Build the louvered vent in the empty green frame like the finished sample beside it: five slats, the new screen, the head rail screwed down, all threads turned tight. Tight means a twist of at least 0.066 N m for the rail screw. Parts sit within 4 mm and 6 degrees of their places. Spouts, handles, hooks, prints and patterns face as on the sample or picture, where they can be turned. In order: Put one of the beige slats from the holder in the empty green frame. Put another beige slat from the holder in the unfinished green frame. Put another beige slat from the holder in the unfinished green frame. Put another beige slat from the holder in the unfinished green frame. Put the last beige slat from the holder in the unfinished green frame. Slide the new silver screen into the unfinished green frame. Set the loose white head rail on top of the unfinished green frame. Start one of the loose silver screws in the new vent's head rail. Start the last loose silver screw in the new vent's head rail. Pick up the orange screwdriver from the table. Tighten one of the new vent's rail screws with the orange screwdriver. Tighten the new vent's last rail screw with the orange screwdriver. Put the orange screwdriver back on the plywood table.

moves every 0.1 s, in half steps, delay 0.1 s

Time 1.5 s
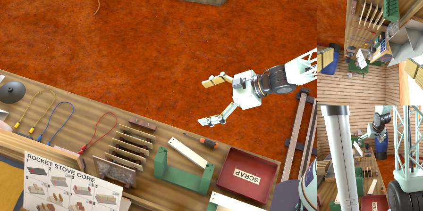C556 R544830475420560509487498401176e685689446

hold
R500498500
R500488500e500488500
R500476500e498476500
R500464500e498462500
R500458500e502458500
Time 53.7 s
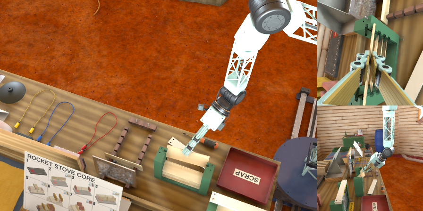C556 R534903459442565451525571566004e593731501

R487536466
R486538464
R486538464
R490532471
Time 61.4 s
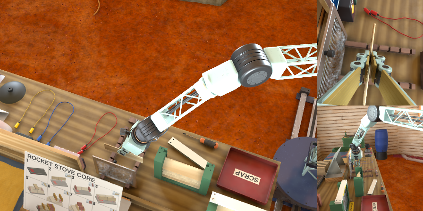C556 R458917468458589517537499593004e583771476

R533470559527512511500
R533476561527510513500
R535476562526508515500
R537476560522506518500
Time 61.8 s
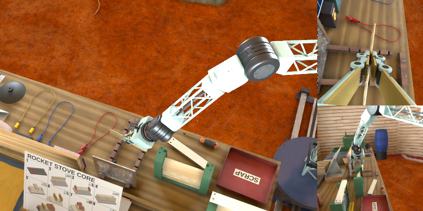C556 R465911480452581533543489590004e586760475

R537476558518504519500
R541476551514502518500
R545478540510498516500
R550478524505494515500
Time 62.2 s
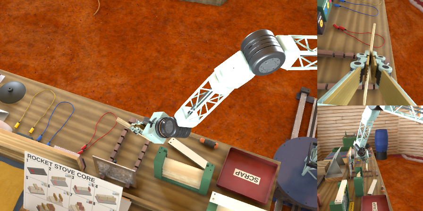C556 R473906491442570541545486588004e589752475

R557478507499490515500
R562478493493488514500
R566480482486486511500
R567482476481486508500
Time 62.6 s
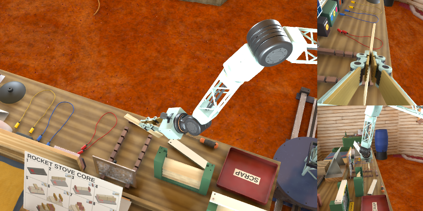C556 R486901492430563534539494592004e592742476

R568482472477484505500
R569482469470484502500
R567480470465484501500
R564482472463486498500
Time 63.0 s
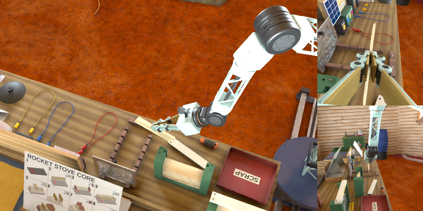C556 R500897486425564514529512595004e596731481

R562484473460486496500
R558484474460488492500
R558484476459488490500
R556484476461488488500
